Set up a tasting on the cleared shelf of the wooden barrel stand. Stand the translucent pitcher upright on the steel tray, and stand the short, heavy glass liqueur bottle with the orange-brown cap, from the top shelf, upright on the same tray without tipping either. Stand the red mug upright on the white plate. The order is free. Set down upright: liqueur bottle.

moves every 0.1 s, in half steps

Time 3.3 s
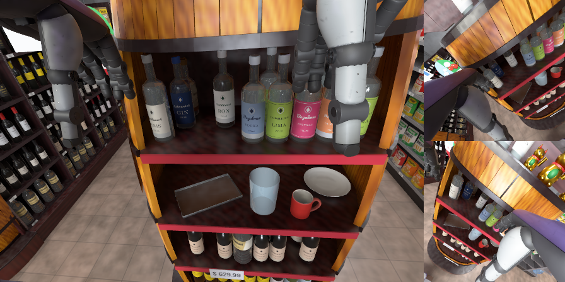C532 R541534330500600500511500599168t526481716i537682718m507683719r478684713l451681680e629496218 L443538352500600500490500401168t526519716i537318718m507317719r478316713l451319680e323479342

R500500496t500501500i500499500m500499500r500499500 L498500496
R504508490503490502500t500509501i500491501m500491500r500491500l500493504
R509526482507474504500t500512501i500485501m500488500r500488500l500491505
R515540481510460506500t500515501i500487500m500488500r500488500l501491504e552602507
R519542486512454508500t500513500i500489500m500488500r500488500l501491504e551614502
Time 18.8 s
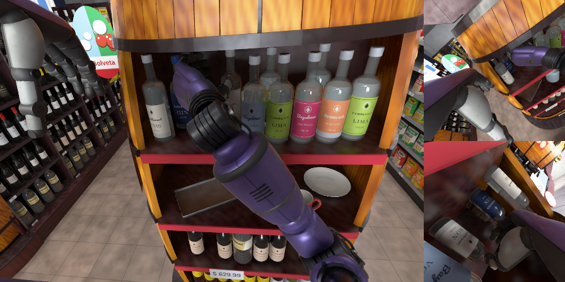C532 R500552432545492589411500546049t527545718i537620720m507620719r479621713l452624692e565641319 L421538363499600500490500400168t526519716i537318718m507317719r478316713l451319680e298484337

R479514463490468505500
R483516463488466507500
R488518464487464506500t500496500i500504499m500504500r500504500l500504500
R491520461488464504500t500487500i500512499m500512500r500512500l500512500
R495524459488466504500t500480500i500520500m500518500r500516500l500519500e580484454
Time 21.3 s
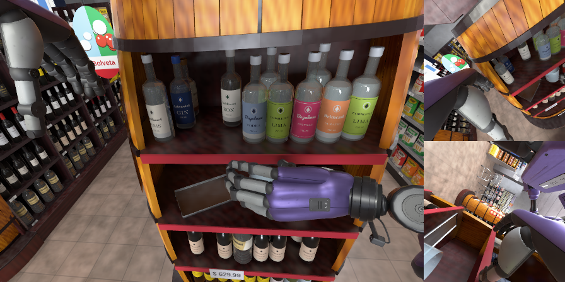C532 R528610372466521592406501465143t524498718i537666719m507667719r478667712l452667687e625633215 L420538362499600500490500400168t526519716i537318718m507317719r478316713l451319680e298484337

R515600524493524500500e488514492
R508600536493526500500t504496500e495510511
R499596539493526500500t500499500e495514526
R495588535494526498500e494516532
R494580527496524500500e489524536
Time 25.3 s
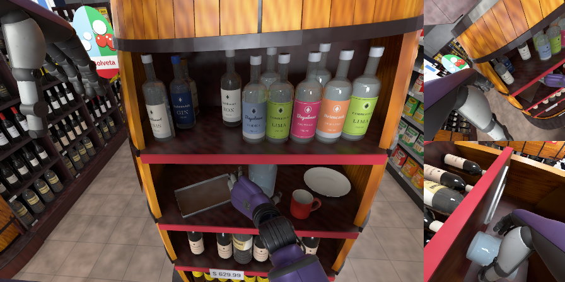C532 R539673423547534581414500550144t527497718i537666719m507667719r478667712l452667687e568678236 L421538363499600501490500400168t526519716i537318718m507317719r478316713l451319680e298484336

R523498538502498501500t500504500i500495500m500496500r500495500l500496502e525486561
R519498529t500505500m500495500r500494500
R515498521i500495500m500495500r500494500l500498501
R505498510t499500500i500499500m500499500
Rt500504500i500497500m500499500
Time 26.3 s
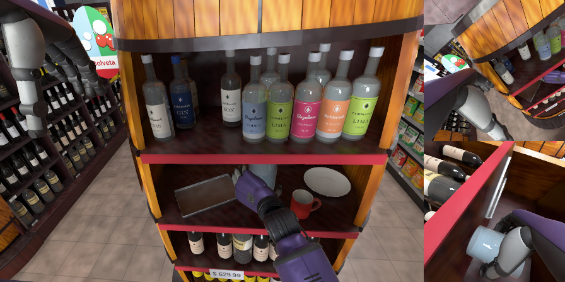C532 R543673430547534581413500550127t526506718i536659719m507660719r479660712l452663689e572676243 L421538363499600500490500400168t526519716i537318718m507317719r478316713l451319680e298484337

R500498496
Rt500499500
hold
hold
hold
Rt500508500i500491500m500492500r500491500l500493502
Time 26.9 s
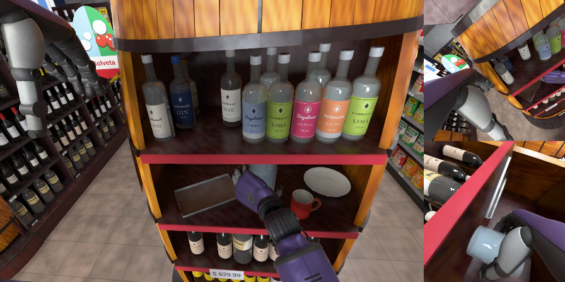C532 R543673430547534581413500550128t526505718i537659719m507659719r479660712l452662689e573676243 L421538362499600500490500400168t526519716i537318718m507317719r478316713l451319680e298484337

Rt500511500i500487500m500488500r500487500l500490502
Rt500511500i500488500m500488500r500488500l500491501
R500498500t500503500m500495500r500495500l500494500
Ri500499500m500501500r500495500l500494500
R499498497t500506500i500497500m500501500
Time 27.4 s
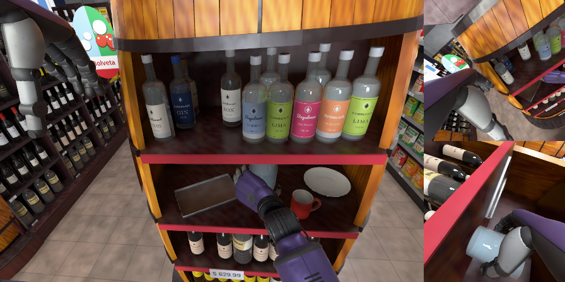C532 R543673430547534581413500550108t527513718i537647719m507648719r479645712l452648691e573676243 L421538362499600501490500400168t526519716i537318718m507317719r478316713l451319680e298484337

Rt500512500i500494500m500498500l500499500
Rt500514500i500494500l500499500
Rt500515500i500492500m500495500l500498501
R499498497i500491500
R499492497
R499486497l501500500
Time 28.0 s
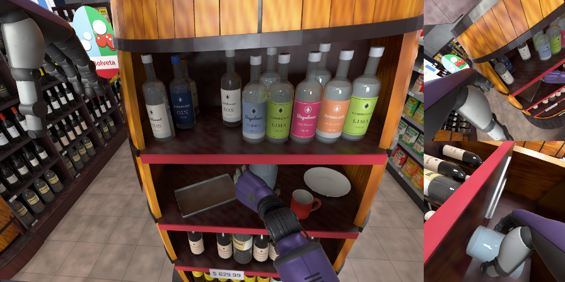C532 R543673430547534581413500550105t527515718i537646719m507645720r478645712l452648691e573676243 L421538362499600500490500400168t526519716i537318718m507317719r478316713l451319680e298484337

R499478497t499514499
R499472497
R499470497
R499476497
R499484497
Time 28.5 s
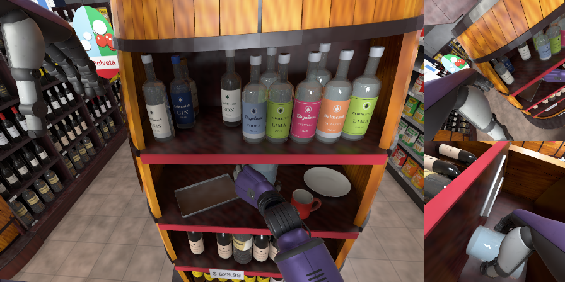C532 R543667430547534581413500550105t527515718i537646719m507645720r478645712l452648691e574675245 L421538362499600500490500400168t526519716i537318718m507317719r478316713l451319680e298484337

hold
hold
hold
R483494501
R463490505501498498500t498514500
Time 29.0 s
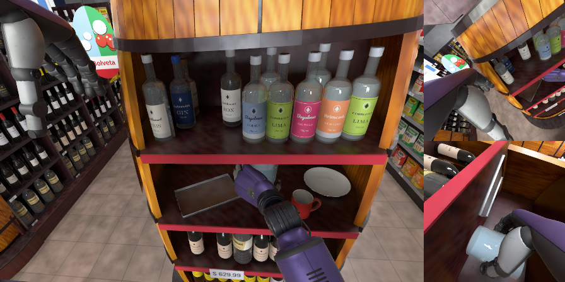C532 R542666431547534582413500550105t527515718i537646719m507645720r478645712l452648691e574675246 L421538362499600500490500400168t526519716i537318718m507317719r478316713l451319680e298484337

R441488510e458510551
R429490511500496500500e450512556
R415492514500494500500e446510558
R407496516500492500500e445508560
R401500517502492501500
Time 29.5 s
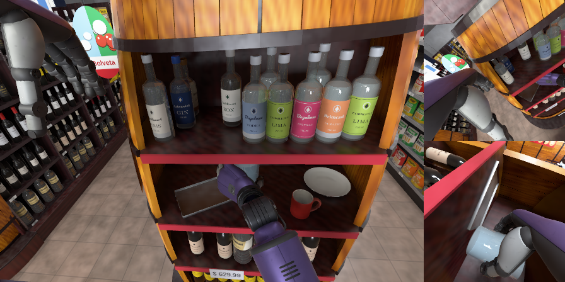C532 R522664435544534583412501547105t527515718i537646719m507645720r478645712l452648691e560679255 L421538362499600500490500400168t526519716i537318718m507317719r478316713l451319680e298484337

R401506517502492501500
R410506514502492501500
R424506511e482492550
R441508507501494503500e511484550
R454508506499492502500e515484543
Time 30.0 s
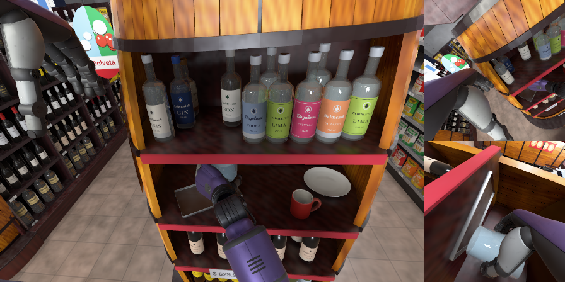C532 R500666440542534584410501544105t527515718i537646719m507645720r478645712l452649691e549680262 L420538362499600501490500400168t526519716i537318718m507317719r478316713l451319680e298484336

R471514501e513488532
R486520500
R494520498
R498516496
R500514496
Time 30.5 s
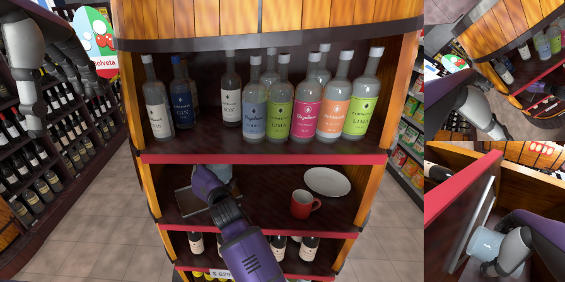C532 R496670441540534585409501542105t527515718i537646719m507645720r478645712l452649691e549680263 L421538362499600500490500400168t526519716i537318718m507317719r478316713l451319680e298484337

R500512496
hold
R498500496
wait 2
Rt499511500i500494500m500498500
Rt500504500i500498500m500499500r500499500
Rt500499500i500501500m500501500r500501500l500501500
R499500497t500498500i500502500m500502500r500503500
Rt500497500i500503500m500504500r500504500l500504500
